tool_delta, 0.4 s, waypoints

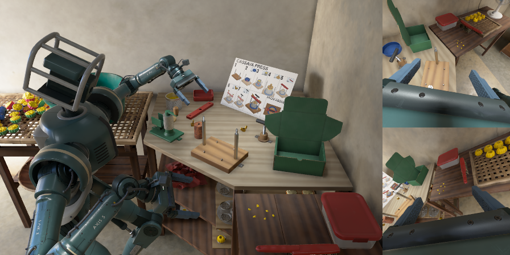R -28 694 713, 84 48 27, 15 28 -95, 110. L -2 657 1305, 62 58 -53, -71 14 -69, 110. Base. Camera 986, -2 53 85, 100 4 0

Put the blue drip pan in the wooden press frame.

R500500500 L500500500 B609509436
